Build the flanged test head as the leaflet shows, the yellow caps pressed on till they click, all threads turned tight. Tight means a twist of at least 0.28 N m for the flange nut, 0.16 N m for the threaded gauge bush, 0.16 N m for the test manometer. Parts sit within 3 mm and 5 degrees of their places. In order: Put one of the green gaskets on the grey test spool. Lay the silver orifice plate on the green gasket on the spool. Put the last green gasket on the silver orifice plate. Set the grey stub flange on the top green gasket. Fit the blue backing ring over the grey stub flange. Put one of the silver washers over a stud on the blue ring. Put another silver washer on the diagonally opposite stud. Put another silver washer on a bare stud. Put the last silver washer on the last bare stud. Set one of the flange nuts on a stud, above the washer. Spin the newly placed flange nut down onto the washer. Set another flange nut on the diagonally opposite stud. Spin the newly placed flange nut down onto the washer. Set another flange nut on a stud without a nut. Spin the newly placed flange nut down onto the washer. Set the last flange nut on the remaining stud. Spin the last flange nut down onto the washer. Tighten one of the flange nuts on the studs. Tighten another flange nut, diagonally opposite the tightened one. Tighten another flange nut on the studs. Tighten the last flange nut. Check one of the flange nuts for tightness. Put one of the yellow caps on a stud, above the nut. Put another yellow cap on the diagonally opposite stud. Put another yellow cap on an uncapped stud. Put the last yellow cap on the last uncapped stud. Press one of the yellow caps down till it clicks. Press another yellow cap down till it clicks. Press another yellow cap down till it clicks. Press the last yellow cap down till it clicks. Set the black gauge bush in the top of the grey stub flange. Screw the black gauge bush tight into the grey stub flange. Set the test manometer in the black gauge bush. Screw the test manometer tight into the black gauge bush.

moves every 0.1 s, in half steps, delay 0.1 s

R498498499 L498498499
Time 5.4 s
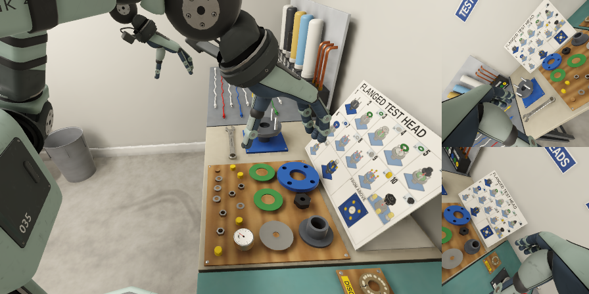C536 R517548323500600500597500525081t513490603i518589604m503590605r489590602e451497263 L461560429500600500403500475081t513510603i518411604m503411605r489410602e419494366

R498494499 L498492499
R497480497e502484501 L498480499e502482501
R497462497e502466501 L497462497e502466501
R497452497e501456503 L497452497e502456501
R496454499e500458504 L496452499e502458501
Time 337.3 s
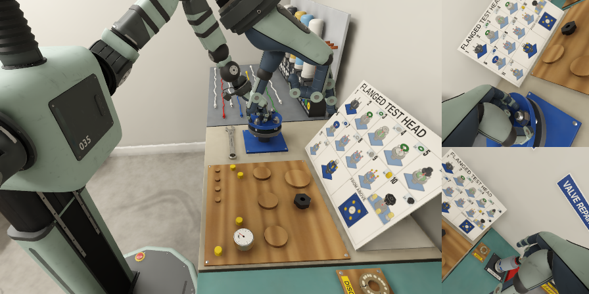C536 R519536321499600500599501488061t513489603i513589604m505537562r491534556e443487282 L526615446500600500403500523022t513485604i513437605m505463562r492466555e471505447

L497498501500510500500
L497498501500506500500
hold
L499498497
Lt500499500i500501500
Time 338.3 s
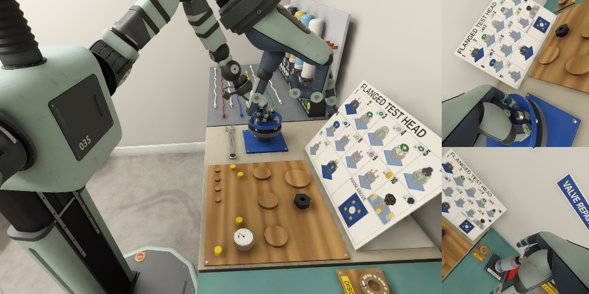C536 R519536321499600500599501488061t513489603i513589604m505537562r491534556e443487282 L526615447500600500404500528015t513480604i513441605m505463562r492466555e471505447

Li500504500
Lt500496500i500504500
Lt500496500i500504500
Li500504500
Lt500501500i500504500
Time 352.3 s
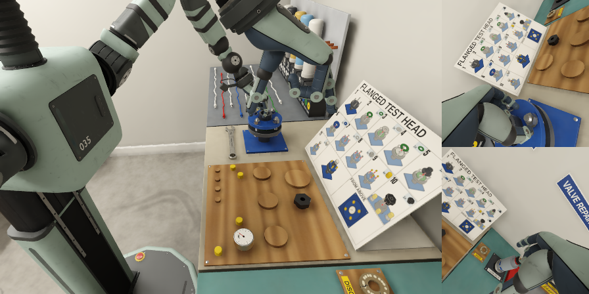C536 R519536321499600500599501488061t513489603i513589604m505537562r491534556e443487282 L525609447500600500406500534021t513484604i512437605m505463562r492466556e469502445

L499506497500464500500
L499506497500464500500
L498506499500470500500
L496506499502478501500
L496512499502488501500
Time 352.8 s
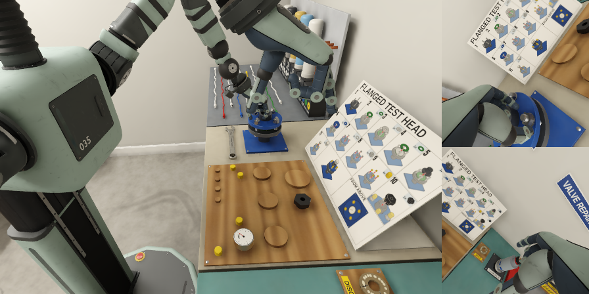C536 R519536321499600500599501488061t513489603i513589604m505537562r491534556e443487282 L526612447500600500400500504021t513484604i512437605m505463562r492466556e471501441

L497518497500496500500
L498514499
hold
hold
Lt500499500i500502500
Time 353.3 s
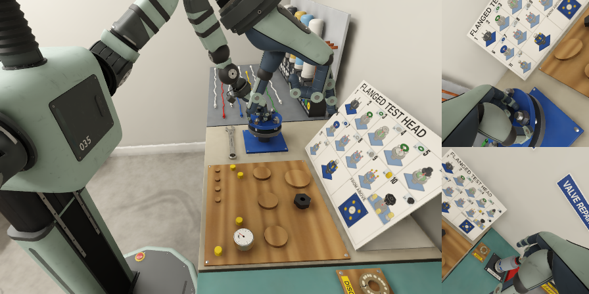C536 R519536321499600500599501488061t513489603i513589604m505537562r491534556e443487282 L526615446500600500400500500021t513484604i512437605m505463562r492466556e473503441

Lt500496500i500505500
hold
Lt500496500i500505500
Lt500496500i500505500
Lt500496500i500505500
Lt500496500i500505500
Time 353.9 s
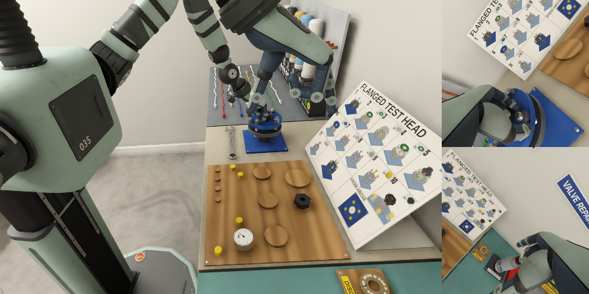C536 R519536321499600500599501488061t513489603i513589604m505537562r491534556e443487282 L526615446500600500400500500013t513479604i513443605m505463562r492466556e473503441

Lt500496500i500505500
Lt500496500i501505500
Lt500496500i500501500
Lt500493498i501509497
Lt502480492i504522491m500500498r500500498
Lt504468484i507533482m500500497
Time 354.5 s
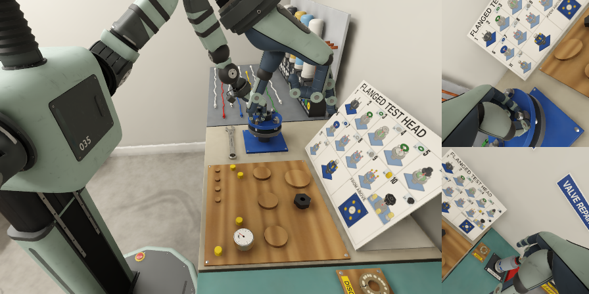C536 R519536321499600500599501488061t513489603i513589604m505537562r491534556e443487282 L526615447500600500400500500005t514473604i513448605m505463560r492466554e473503441

Lt504466482i507535479r500500497
L497498497500502500500i507535479m500500497
L499498497500518500500r500500498
L499498497500538500500m500500497r500500498
L499498497500546500500r500500498
L497498497500548500500
L497498497500548500500t499467482m500500498r500500498
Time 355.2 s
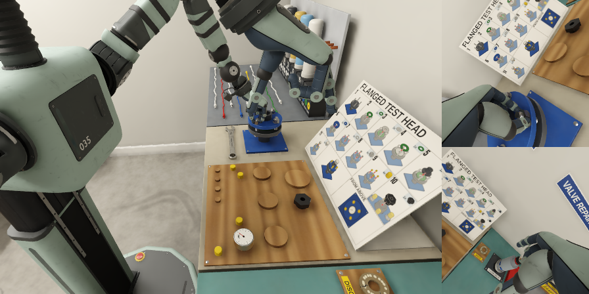C536 R519536321499600500599501488061t513489603i513589604m505537562r491534556e443487282 L526615447500600500403500526005t518473604i513448605m505463557r492466551e472505446

L498498495500546500500
L496498494500530500500
Lt493468483m500500498r500499498
hold
hold
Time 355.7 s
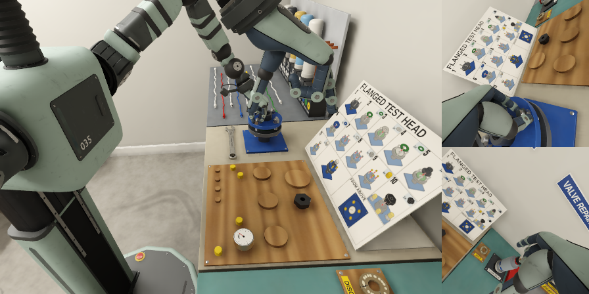C536 R520536321499600500599501488061t513489603i513589604m505537562r491534556e443487282 L526615447500600501413500549004t522472603i513449605m505463554r492465548e472508448

L495498491497486501500t497483494i504519492
L495498491497472501500t501500500i500501500m500500501r500501501
L495498491500478500500t500501500i499500500
Li496499500
L497498501t500501500i498499500
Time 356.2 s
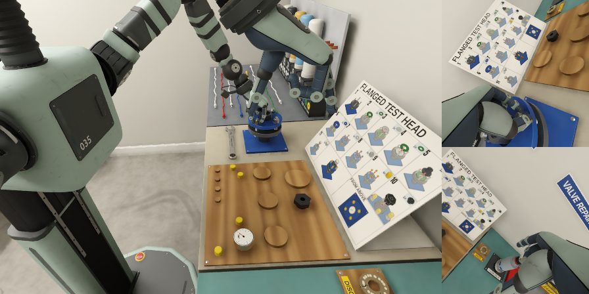C536 R519536320499600500599501488061t513489603i513589604m505537562r491534556e443487282 L526615446500600500407500538005t523473604i514447606m505463554r492466548e472506447

Lt500502500i499499500
Lt499505500i499495499
Lt495509501i499491499m500499503r500500503
Lt493509501i500488499m500500504r500501505
Lt493507501i500493500m500500503
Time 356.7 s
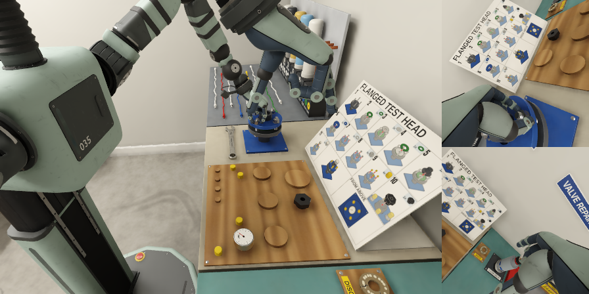C536 R519536321499600500599501488061t513489603i513589604m505537562r491534556e443487282 L526615447500600500407500537015t520479604i512441605m505463556r492466550e472506447

Lt495504500i501498500m500500504r500500504
L498486499t496502500m500501504
L498466499
L499458497500492500500i500501500
L499464497500480500500m500500501r500500501
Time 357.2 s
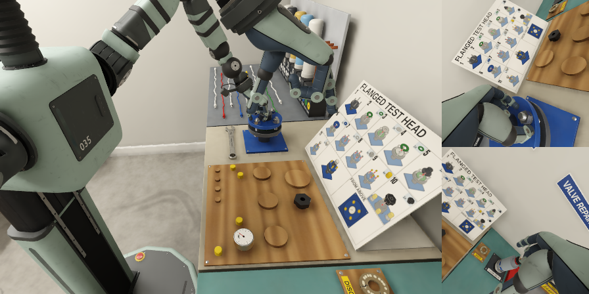C536 R519536321499600500599501488061t513489603i513589604m505537562r491534556e443487282 L526610447500600500407500537022t513485604i513436605m505464562r492466555e470502445

L501474498500468500500t500499500
L505482498500464500500
L510488497500462500500
L513490499500460500500
L513494499500460500500
